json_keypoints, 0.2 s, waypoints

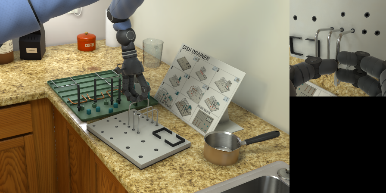R 696 -331 128, -8 -35 -93, 22 91 -36, 0, tips 0 -12 159, 15 9 160, -15 9 159. Base. Camera -488 -1189 839, 74 52 -43, 59 -81 4
{"arm": {"points": [705.7, -288.9, 239.9, 693.4, -339.7, 131.5, 697.7, -321.6, 124.3], "thumb": [0.0, -12.1, 158.6], "index": [15.2, 8.7, 160.0], "middle": [-15.2, 8.8, 159.3]}, "base": [0.0, 0.0, 0.000]}

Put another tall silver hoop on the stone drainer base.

{"arm": {"points": [705.2, -289.5, 237.7, 694.1, -341.1, 129.5, 698.3, -322.9, 122.3], "thumb": [0.0, -9.3, 156.8], "index": [15.2, 5.2, 157.7], "middle": [-15.2, 5.5, 157.2]}}
